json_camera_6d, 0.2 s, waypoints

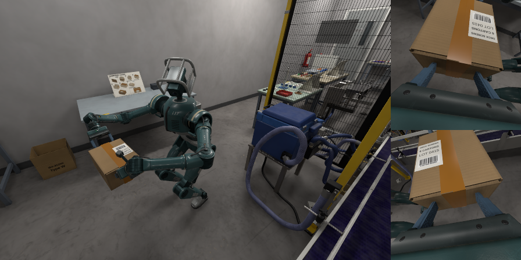R -564 101 1019, 53 84 -12, -72 36 -60, 90. L -354 210 838, -52 30 80, 71 -36 60, 90. Base. Camera 1503, 0 -86 -51
{"right": {"position": [-0.564, 0.101, 1.019], "rotation": [0.455, -0.405, -0.793, -0.716, 0.365, -0.596], "gripper": 0.090}, "left": {"position": [-0.354, 0.210, 0.838], "rotation": [-0.465, -0.885, 0.024, 0.714, -0.359, 0.601], "gripper": 0.090}, "base": [0.000, 0.000, 0.000]}

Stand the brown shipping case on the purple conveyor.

{"right": {"position": [-0.555, 0.101, 1.013], "rotation": [0.450, -0.427, -0.784, -0.711, 0.360, -0.604], "gripper": 0.090}, "left": {"position": [-0.360, 0.203, 0.842], "rotation": [-0.452, -0.892, 0.005, 0.710, -0.356, 0.607], "gripper": 0.090}, "base": [0.003, 0.006, 0.025]}
